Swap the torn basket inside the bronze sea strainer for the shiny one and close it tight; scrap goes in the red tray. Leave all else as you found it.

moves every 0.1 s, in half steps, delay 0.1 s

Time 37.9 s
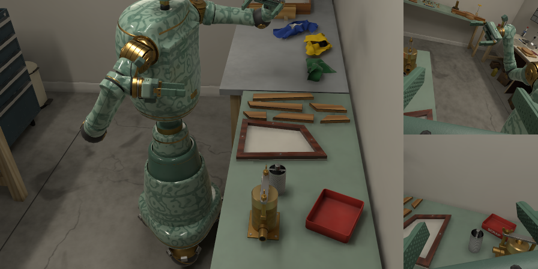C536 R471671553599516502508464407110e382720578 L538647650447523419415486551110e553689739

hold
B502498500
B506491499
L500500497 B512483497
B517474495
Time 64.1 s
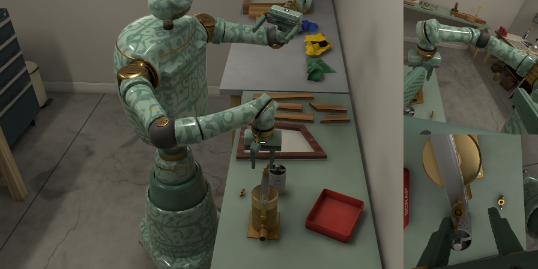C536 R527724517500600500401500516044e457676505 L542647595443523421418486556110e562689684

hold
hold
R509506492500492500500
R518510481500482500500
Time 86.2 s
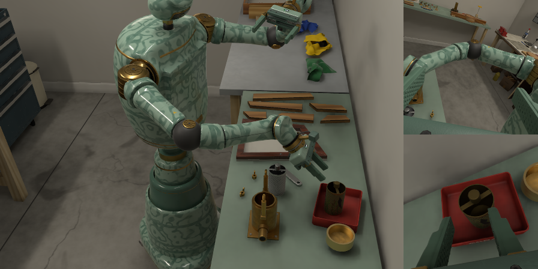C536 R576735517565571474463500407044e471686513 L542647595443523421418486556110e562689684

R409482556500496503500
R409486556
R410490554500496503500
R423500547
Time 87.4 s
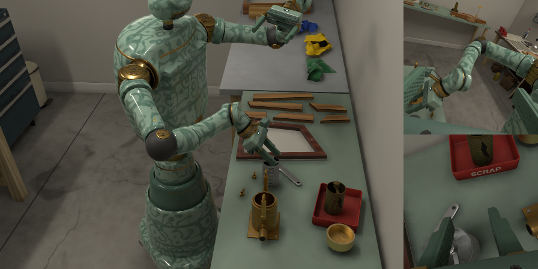C536 R543735538564573477467500406044e453686504 L542647595443523421418486556110e562689684

R496496515500496500500
R497496530500492500500
R494502546500490500500
R494512553500490500500
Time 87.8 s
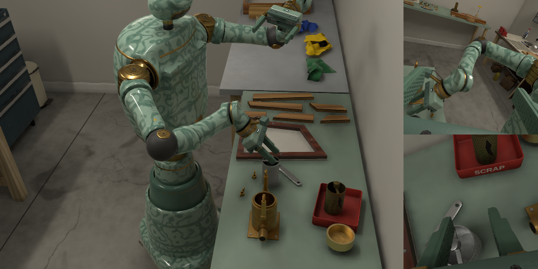C536 R543735541565573479469500405044e454686505 L542647595443523421418486556110e562689684

R496522540500492500500
R498528522
R499530507500498500500
R498528503
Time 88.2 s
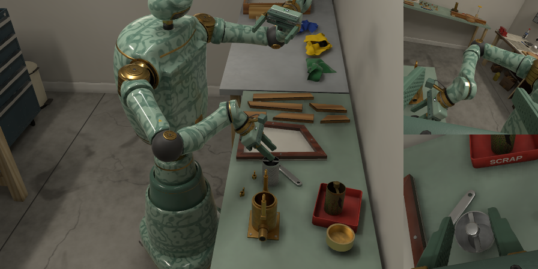C536 R542739549566573482474500403044e457689507 L542647595443523421418486555110e562689684

R499518502
hold
hold
hold
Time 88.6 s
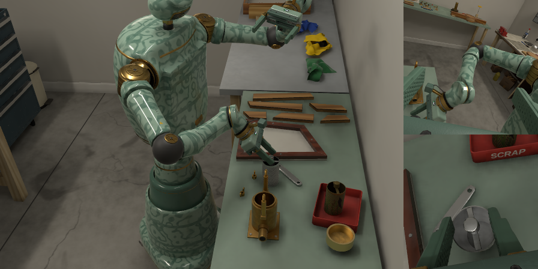C536 R542743549566573483475500403044e457692507 L542647595443523421418486555110e562689684

R498498499500500500460
R498498499500500500460
R500498500501500498464
hold
R499498502500500500500
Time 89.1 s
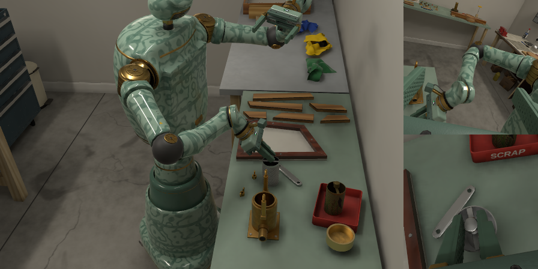C536 R542743549566573483475500403016e457692507 L542647595443523421418486556110e562689684

hold
hold
hold
R500474500e504480498
R498446499500504500500e506464495
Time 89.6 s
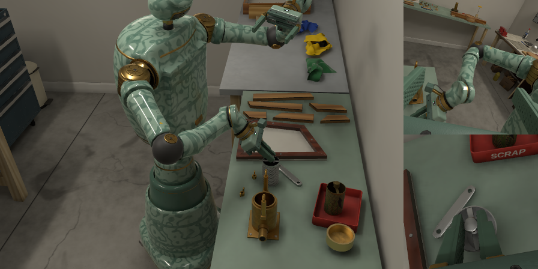C536 R542743549566573483475500403016e457692507 L542647595443523421418486556110e562689684

R497420498500506500500
R497404498500508500500
R496396492499510502500
R497394485497510500500
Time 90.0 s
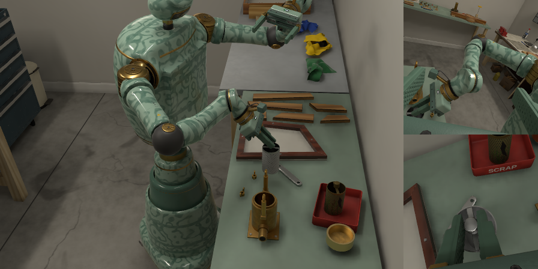C536 R542728549565573481471501404016e458682506 L542647595443523421418486556110e562689684

R494396472498510499500
R489400459500510500500
R484412442500508500500
R483424428500508500500
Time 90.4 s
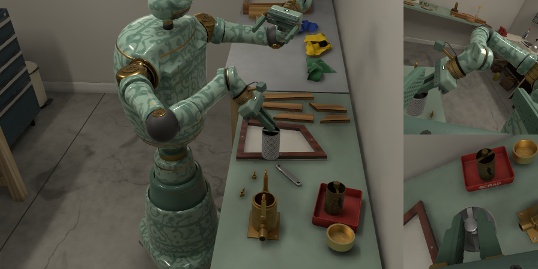C536 R540703542563573475464500407016e456669504 L543647595443523421418486556110e562689684

R481440414498510499500
R480450406498510499500
R478462402498510499500
R476474400500510500500
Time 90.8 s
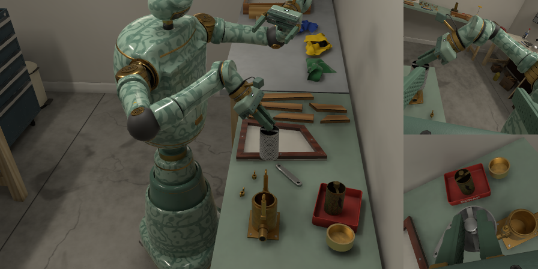C536 R536691523562573471458500409016e444665501 L542647595443523421418486556110e562689684

R477490403500510500500
R478510412500508500500
R483534431498508499500
R487558452498508499500
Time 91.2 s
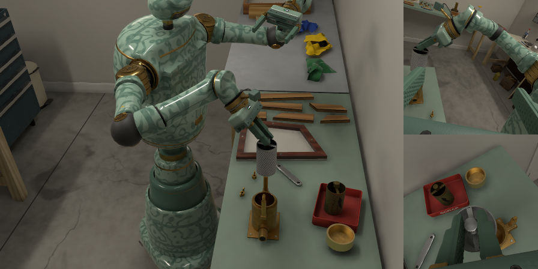C536 R531691503560573467452500412016e432667499 L542647595443523421418486555110e562689684

R492576474500508500500
R496580489500508500500
R498564499500506500500
R499542502
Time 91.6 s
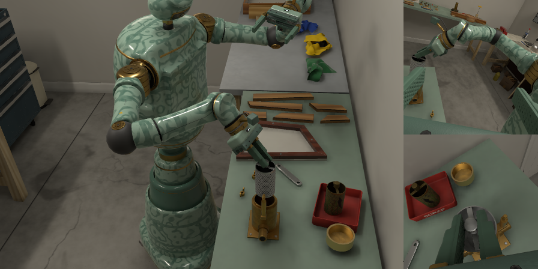C536 R529705498558573464447500415016e428673499 L542647595443523421418486555110e562689684

R499518502e500500500
hold
R499498502
hold
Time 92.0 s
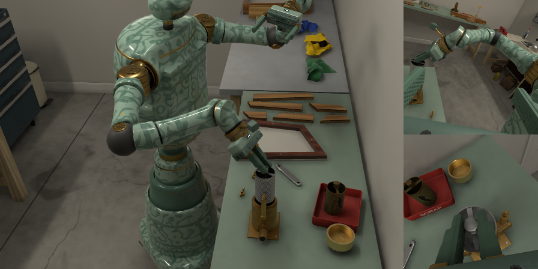C536 R529711498558573463446500416016e428675499 L542647595443523421418486555110e562689684

R499500502
R500506500
R498514499
R498518499
R500518500
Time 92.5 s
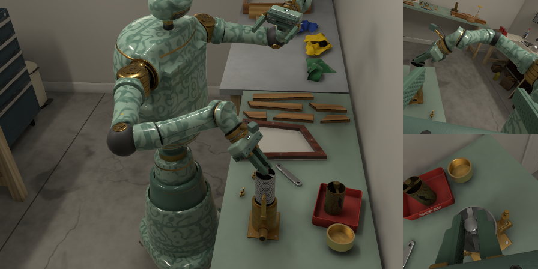C536 R529713498558573463446500416016e428675499 L542647595443523421418486556110e562689684

R499512502
hold
hold
hold
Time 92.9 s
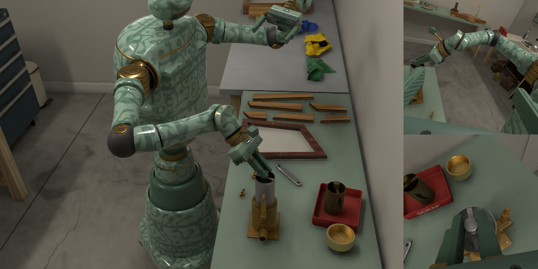C536 R529716498558573463446500416016e428676499 L542647595443523421418486556110e562689684

R500522500
R500546500
R500568500
R499576502500502500500
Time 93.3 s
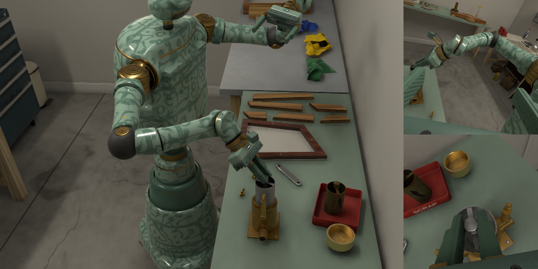C536 R529722497557573463446500416016e428678499 L542647595443523421418486555110e562689684

R499574502
R499560502
R499544502
R499530502
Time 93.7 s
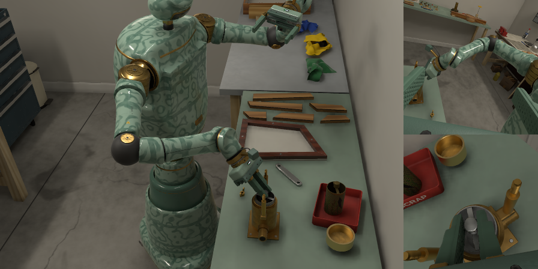C536 R529736497557573463446500416016e429684499 L542647595443523421418486555110e562689684

R497514500
hold
hold
hold
R499506502502500501527
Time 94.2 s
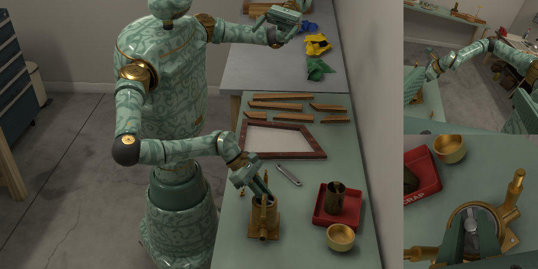C536 R529739497557573463446500416016e430685499 L542647595443523421418486555110e562689684

hold
hold
hold
hold
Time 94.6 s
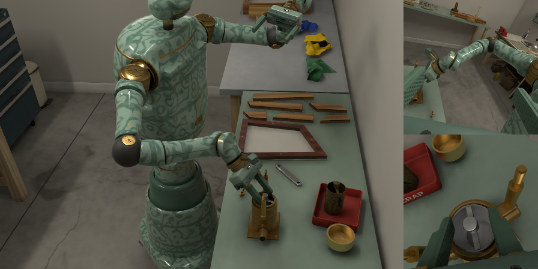C536 R529740498557573463446500416043e430686499 L542647595443523421418486556110e562689684

hold
R498498499
hold
hold
R500474500 L504506508506492499460
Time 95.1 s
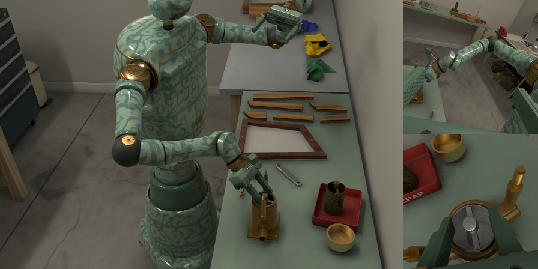C536 R529740497557573463446500416043e430686499 L542647595443523421418486556110e562689684

R500450500 L511514516510484497460
R502434504498498499500 L517520524514476495460
R508432509498494499500 L519526528518472496474
R524434518498490499500e518472499 L521530529519470495500
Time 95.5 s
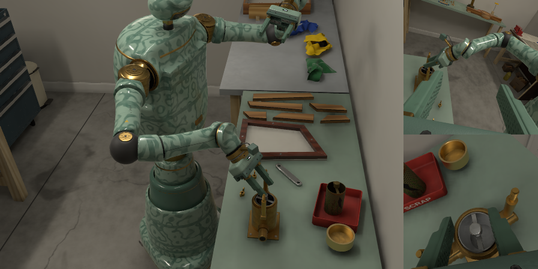C536 R530729498558573463447500415043e429682499 L545651599454531417411483543053e561688690

R539440531500488497500 L522530527521468493500
R555448543500486497500 L523530528521468496500
R565460553500484497500 L522532530521468496500
R571470558500484497500 L521534529519470495500
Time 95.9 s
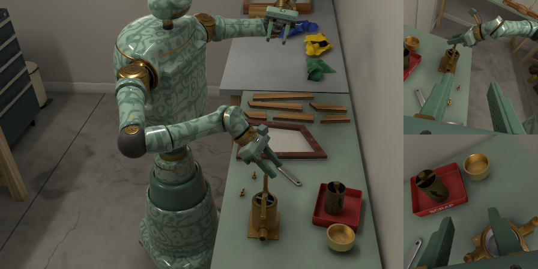C536 R539718505562572469455500411043e435678499 L550657605475545414403482518044e560685701

R576474559498484496500 L519534528521470493500
R577482560498484496500 L518534526521468493500
R577488560500484497500 L518534526519468495500
R576492562500484497500 L518536526521470496500
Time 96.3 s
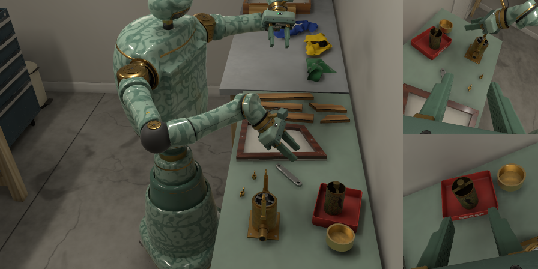C536 R556713518567570476466500406043e451677503 L554665610498558418401485492044e558681709

R578496563499482494500 L517538524521470496500
R579502561499482494500 L516540522519468495500
R576506559498484496500 L512540520521468493500
R570512557500486497500 L509540517521470496500
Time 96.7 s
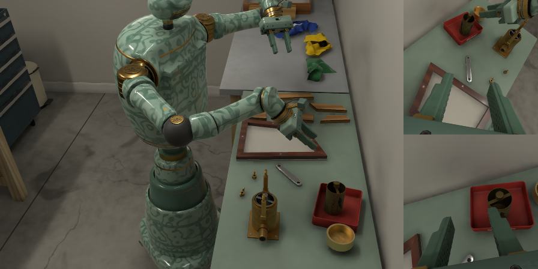C536 R573713531571569484478500402043e467678510 L558674615518569429406491468044e557677713

R560516550501486496500 L507538513518472496500
R544520534501488496500 L505530509514478495500
R525520520500492497500 L502520504511484496500
R511514509
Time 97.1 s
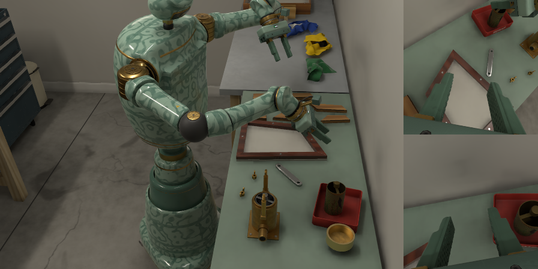C536 R585717540573567491487500401043e477681518 L560681618532575443413499450044e558673712

L499502502
hold
hold
hold
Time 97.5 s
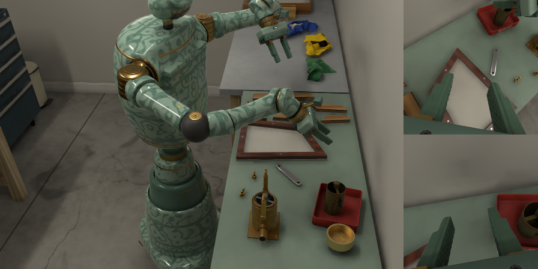C536 R586718541574567492488500401043e479682519 L560682618533576445414500448044e558672711

hold
L498498499
R498500499
hold
L497500500
hold
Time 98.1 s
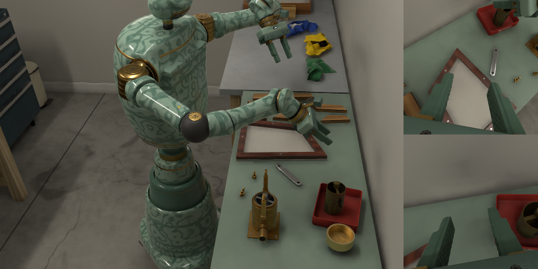C536 R586718540574567491488500401043e478682519 L560682618533576445414500448044e558672710

hold
B500499501
B500495503
B501488506
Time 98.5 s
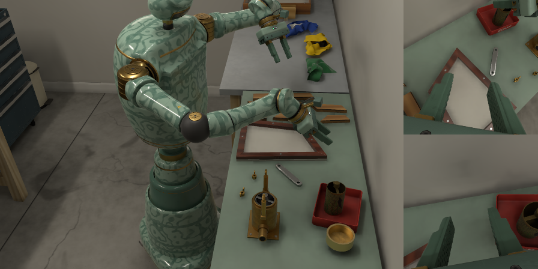C536 R586718540574567492488500401043e478682519 L560682618533576445414500448044e558672710

B501482509
B501476511
B501470514
B502465518
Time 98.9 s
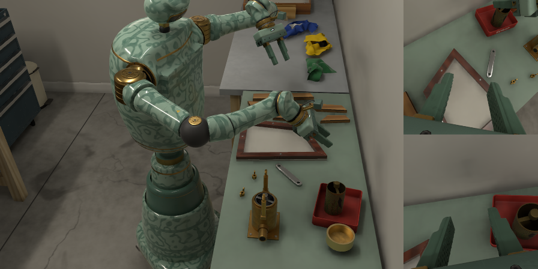C536 R585718537574567494491500400043e478682513 L556682614535576446416500446044e553672707

B503460520
B503455522
B503451525
B503447527
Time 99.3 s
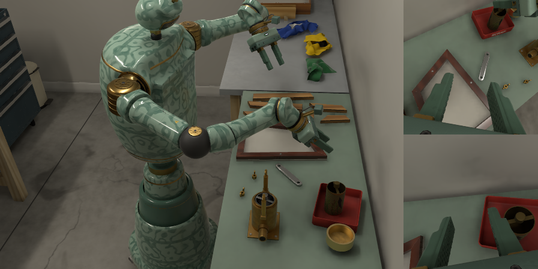C536 R584718529574567498497500400043e478682500 L550682604538576448419500441044e542672698

B504443528
B504439530
B504437531
B504436532
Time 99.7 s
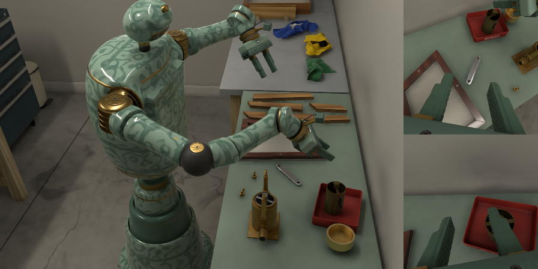C536 R582718520574567504505500400043e480682481 L543682593542576451424500435044e526672683

B505434533
B505433534
B505433534
B505433533
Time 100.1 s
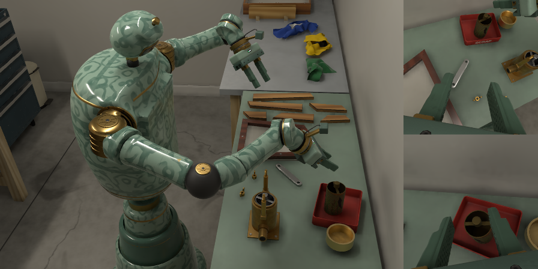C536 R582718507573567512516500401043e483682460 L535682575547576456432500427044e509672665

B504434532
B504436532
B504438531
B504440530
